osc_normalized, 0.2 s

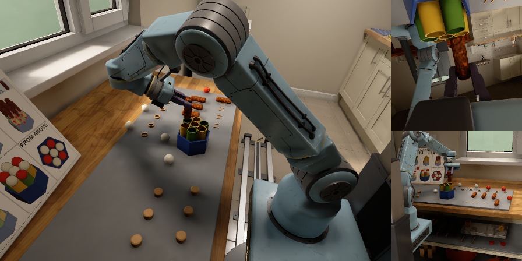R 431 -123 163, -87 -23 -43, 26 -97 1, 22. Base. Camera 291 450 495, 15 -80 -59, -97 -24 8

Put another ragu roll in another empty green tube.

[-0.004, -0.003, -0.039, 0.000, 0.000, 0.000, 0.40, 0.000, 0.000, 0.000]
